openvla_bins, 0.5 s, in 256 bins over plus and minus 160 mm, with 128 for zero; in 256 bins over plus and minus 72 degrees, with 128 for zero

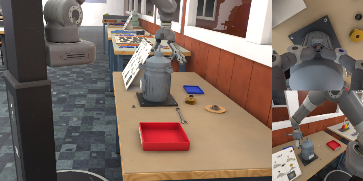R 153 -171 1459, -4 95 31, 91 16 -38, 8, tips 0 -16 158, 30 112 167, 0 16 160, -30 110 168. Base. Camera 488, 4 -95 -31

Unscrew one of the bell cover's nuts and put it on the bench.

128 128 128 128 131 129 0 128 131 127 128 123 132 128 123 126 128 124 132 128 128 128
